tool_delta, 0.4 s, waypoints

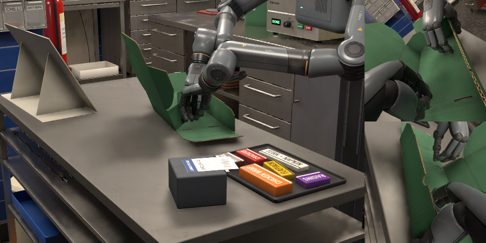R 56 541 1901, 3 99 10, -36 11 -93, 58, tips 18 12 124, 27 89 125, 6 83 125, -16 81 121. L 40 524 1701, -6 99 10, 62 12 -78, 0, tips 18 -50 117, 25 -59 123, 6 -58 122, -14 -60 121. Base. Camera 1404, 0 30 95, 100 1 0

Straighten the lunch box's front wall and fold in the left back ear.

R499497508503500500499t498501500i500497500m500500500r500500500 L504452506496498494503t499508503i500501501m500499502r500504500 B500500500
